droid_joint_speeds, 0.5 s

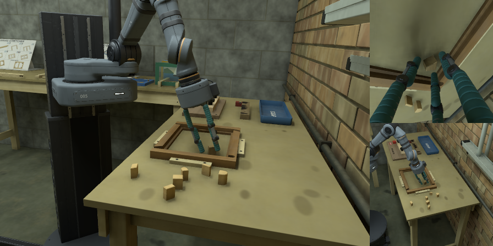R joints -61 53 35 116 40 22 -67, 541 265 891, 24 27 -93, -48 87 13, 48. Torso joints 759. Base. Camera 1198 -239 1208, -81 50 -29, 52 86 4

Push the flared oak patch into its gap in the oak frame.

[0.21, -0.41, -0.03, -0.08, -0.85, 0.08, 1.28, 0.63, 0.000, 0.000, 0.000, 0.000]
